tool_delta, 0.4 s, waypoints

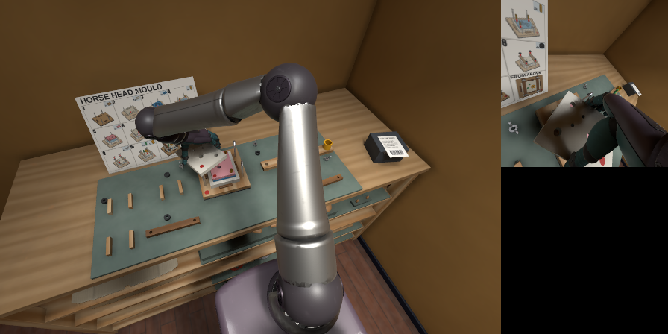R -172 584 528, 0 100 0, 70 -1 71, 96, tips 15 -17 121, 22 106 124, 4 104 125, -12 103 121, -28 98 105. Base. Camera 751, 0 78 62, 100 0 0

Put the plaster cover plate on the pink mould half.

R480555507499499551495t495522503i499481505m501486500r500493501l500500500 B500500500
